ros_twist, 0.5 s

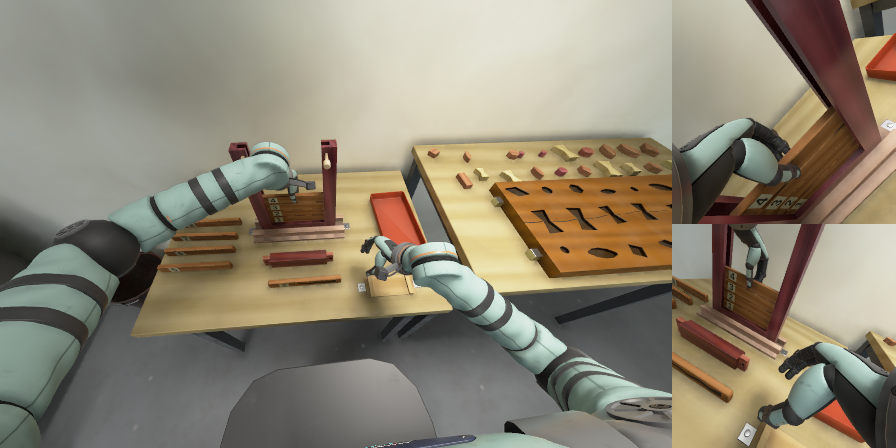R 400 -125 837, 1 39 -92, 100 -3 0, 49, tips 13 8 104, 18 70 106, 3 70 106. L 600 53 878, -4 -3 -100, -100 7 4, 10, tips 13 -29 105, 18 -52 104, 4 -51 103. Base. Camera 147 -10 1343, 59 -8 -80, -11 -99 2

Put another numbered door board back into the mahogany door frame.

right_twist: {linear: {x: 0.000, y: 0.000, z: 0.000}, angular: {x: 0.00, y: 0.00, z: 0.00}}
right_gripper: {position: 0.049}
right_thumb: {thumb_x: 0.000, thumb_y: 0.000, thumb_z: 0.000}
right_index: {index_x: 0.000, index_y: 0.000, index_z: 0.000}
right_middle: {middle_x: 0.000, middle_y: 0.000, middle_z: 0.000}
left_twist: {linear: {x: -0.049, y: 0.004, z: 0.074}, angular: {x: 0.00, y: 0.00, z: 0.00}}
left_gripper: {position: 0.031}
left_thumb: {thumb_x: 0.000, thumb_y: 0.025, thumb_z: -0.002}
left_index: {index_x: 0.000, index_y: -0.021, index_z: 0.002}
left_middle: {middle_x: 0.000, middle_y: -0.022, middle_z: 0.003}
cmd_vel: {linear: {x: 0.000, y: 0.000}, angular: {z: 0.000}}
